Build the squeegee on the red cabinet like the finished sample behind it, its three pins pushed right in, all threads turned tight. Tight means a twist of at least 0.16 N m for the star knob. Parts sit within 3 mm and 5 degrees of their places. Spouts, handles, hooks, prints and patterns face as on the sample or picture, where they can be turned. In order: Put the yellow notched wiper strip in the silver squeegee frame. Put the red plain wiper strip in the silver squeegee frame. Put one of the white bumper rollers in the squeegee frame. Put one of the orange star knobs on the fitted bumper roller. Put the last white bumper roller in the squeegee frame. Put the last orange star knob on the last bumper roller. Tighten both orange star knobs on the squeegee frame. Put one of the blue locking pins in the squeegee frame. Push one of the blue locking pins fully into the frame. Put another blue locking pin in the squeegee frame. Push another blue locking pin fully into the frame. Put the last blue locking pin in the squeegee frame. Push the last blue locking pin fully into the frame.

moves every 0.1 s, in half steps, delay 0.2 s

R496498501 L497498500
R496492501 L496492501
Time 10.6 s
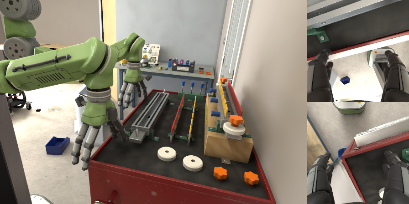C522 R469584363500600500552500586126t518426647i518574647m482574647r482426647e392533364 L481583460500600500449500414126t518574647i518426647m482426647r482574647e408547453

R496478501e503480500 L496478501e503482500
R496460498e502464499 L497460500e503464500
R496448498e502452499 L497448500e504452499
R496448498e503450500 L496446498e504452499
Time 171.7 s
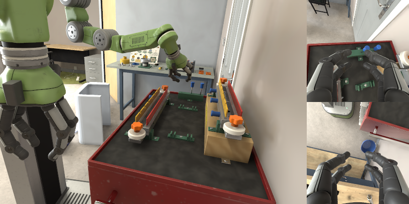C522 R454555323500600500600500503035t519474647i518526647m482525647r482475647e412514384 L542560482541574553588484455029t518523647i518477646m482477647r482523647e449518485

L525516504514512510500
L514510502508508504500
L504504502504506502500
L500500503
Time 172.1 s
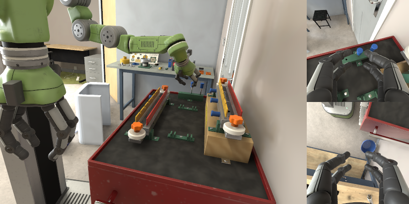C522 R454555323500600500600500503035t519474647i518526647m482525647r482475647e412514384 L549564483539571558584499445029t518523647i518477646m482477647r482523647e456515482

hold
hold
hold
L502508506e504514499
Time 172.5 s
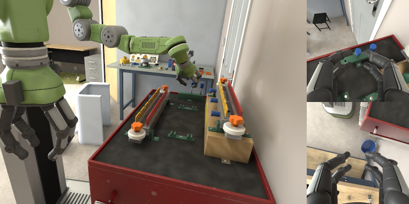C522 R454555323500600500600500503035t519474647i518526647m482525647r482475647e412514384 L550564483540571559583500444029t518523647i518477646m482477647r482523647e456515482

L504516509e506516501
L507524513e508512501
L508524514e510504503
L504522512
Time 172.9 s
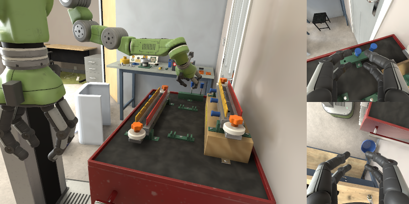C522 R454555323500600500600500503035t519474647i518526647m482525647r482475647e412515384 L550566483540571559583500444029t518523647i518477646m482477647r482523647e456517482

L499512506t500497500i500502500m500503500r500497500
L497504502t500494500i500504500m500505500r500495500
L497502502i500504500r500495500
R497498502 L498502504t500494500i500504500m500505500r500495500
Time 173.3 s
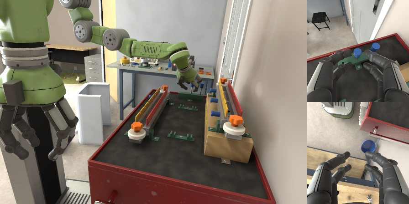C522 R454555323500600500600500503035t519474647i518526647m482525647r482475647e412515384 L552570485540571559583500444029t518522647i518477646m482478647r482522647e457518482

L498502504t500494500i500504500m500505500r500495500
Lt500494500i500504500m500505500r500495500
L498498501t500494500i500504500m500505500r500494500
Lt500499500i500499500m500505500r500494500
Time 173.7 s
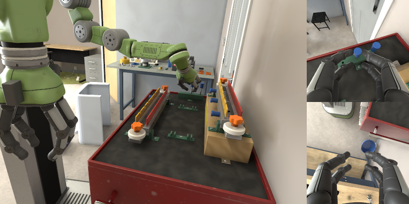C522 R454555323500600500600500503035t519474647i518526647m482525647r482475647e412515384 L552571485540571559583500444016t518514647i518482646m482484647r482516647e457519482

L497500502m500505500r500494500
L498498504m500505500r500494500
Lt500500499i500501500m500505500r500494500
Li500501500m500505500
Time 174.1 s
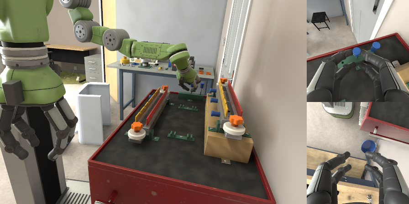C522 R454555323500600500600500503035t519474647i518526647m482525647r482475647e412515384 L552571485540571559583500444015t518512647i518481647m482489647r482510647e457519482

L497498502t500487495i500517494m500515493r500485492
Lt500477488i500532484m500529481r500471480
Lt500470482i500541474m500538470r500462469
Lm500537472r500463471
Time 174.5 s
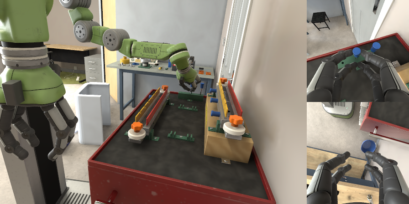C522 R454555323500600500600500503035t519474647i518526647m482525647r482475647e412515384 L552571485540571559583500444012t518511646i518483647m482493647r482505647e457518482

L497492502
L497484502
L497468502
L497456502499498498500
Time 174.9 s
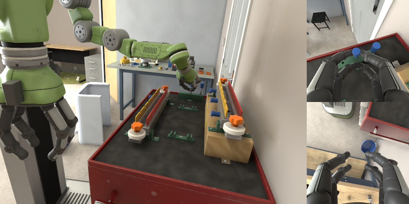C522 R454555323500600500600500503035t519474647i518526647m482525647r482475647e412515384 L552570485540571559583500444009t518509646i518484646m482495646r482504645e457518482

L491446501495496496500
L483442500491492494500
L469448495485488489500
L459458490480482485500
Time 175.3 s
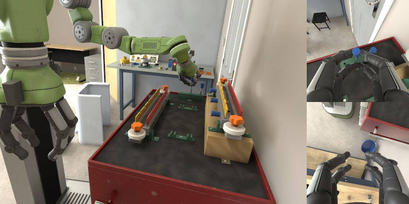C522 R454555323500600500600500503035t519474647i518526647m482525647r482475647e412515384 L551563485540571558583498445009t518509646i518484646m482495646r482504645e456516483

L447474484476480483500
L443482479474478481500
L440492474473478480500
L440494471472476481500
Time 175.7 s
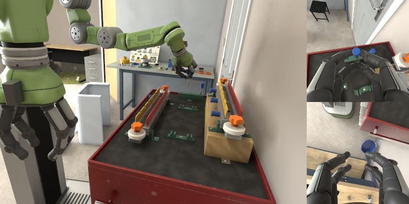C522 R454555323500600500600500503035t519474647i518526647m482525647r482475647e412515384 L544554482541575552588483455009t518509646i518484646m482495646r482504645e449517485

L439496470472478481500
L438496468472478481500
L438500468472478481500
L438500468472476481500
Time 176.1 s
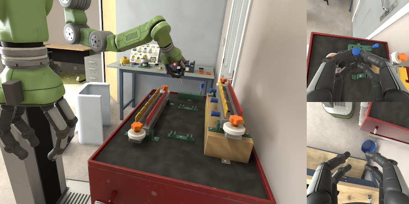C522 R454555323500600500600500503035t519474647i518526647m482525647r482475647e412515384 L532552476545578544589463474009t518509646i518484646m482495646r482504645e439522487

L440500467472476481500
L438500465474478481500
L438502465474478481500
L438504465472478481500
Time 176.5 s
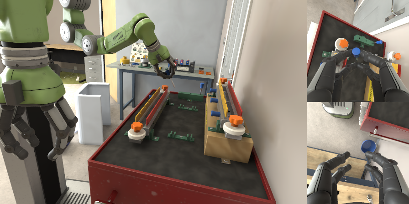C522 R454555323500600500600500503035t519474647i518526647m482525647r482475647e412515384 L520552469550579535585447497009t518509646i518484646m482495646r482504645e429527490

L438506465472478481500
L436508465473478483500
L434512466473478483500
L434514466472478481500
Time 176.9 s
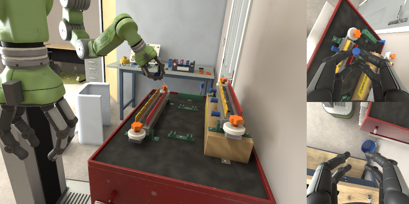C522 R454555323499600500600500503035t519474647i518526647m482525647r482475647e412515384 L507553461556578528576438521009t518509646i518484646m482495646r482504645e420533493

L434514463473478480500
L436516462473478480500
L437520464472478481500
L439522463472478481500
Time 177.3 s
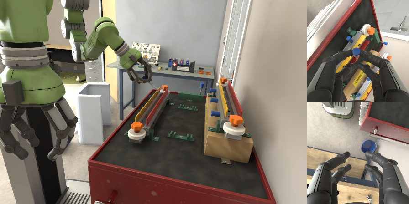C522 R454555323500600500600500503035t519474647i518526647m482525647r482475647e412515384 L494555453563574522561435544009t518509645i518484646m482495646r482504645e412537497

L446532465472478481500e484514512
L452542468472478481500
L459552470472478481500
L465556471473480483500
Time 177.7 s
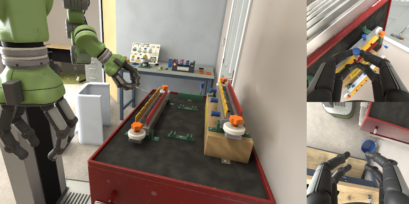C522 R454555323500600500600500503035t519474647i518526647m482525647r482475647e412515384 L482560444570569519544438565009t518509645i518484646m482495646r482504645e408541499

L474554477477484485500
L483548483482488488500
L495536489490492493500
L503524493495496496500
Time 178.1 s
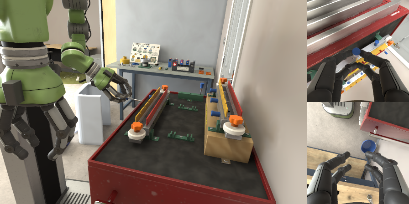C522 R454555323500600500600500503035t519474647i518526647m482525647r482475647e412515384 L475571438576563517526447580009t518509645i518484646m482495646r482504645e406546500

L508512497497498500500
L507504500
L506500501
hold
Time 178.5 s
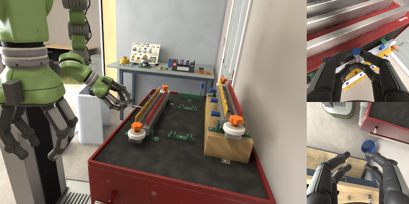C522 R454555323500600500600500503035t519474647i518526647m482525647r482475647e412515384 L476577436577561517520450584009t518509645i518484646m482495646r482504645e407548499

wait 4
L500498503
hold
hold
hold
L500498503500502500500
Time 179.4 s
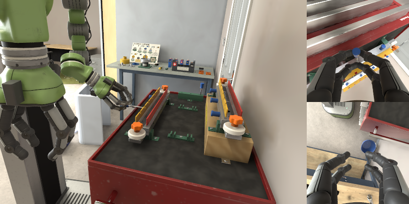C522 R454555323500600500600500503035t519474647i518526647m482525647r482475647e412515384 L477577436577561517521450584009t518509645i518484646m482495646r482504645e407548499

L501496502
L504494502499504498500
L507492503
L508496501
L510496500
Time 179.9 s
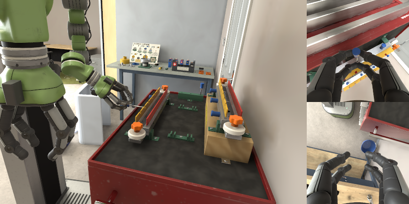C522 R454555323500600500600500503035t519474647i518526647m482525647r482475647e412515384 L478577436578561516522450584009t518509645i518484646m482495646r482504645e407548499

L512498499
L512498499
L509500499
L506500501
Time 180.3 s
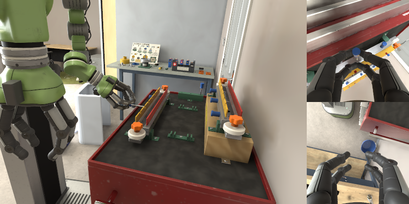C522 R454555323500600500600500503035t519474647i518526647m482525647r482475647e412515384 L480576435578561515522450584009t518509645i518484646m482495646r482504645e407548499

hold
L501498502
hold
hold
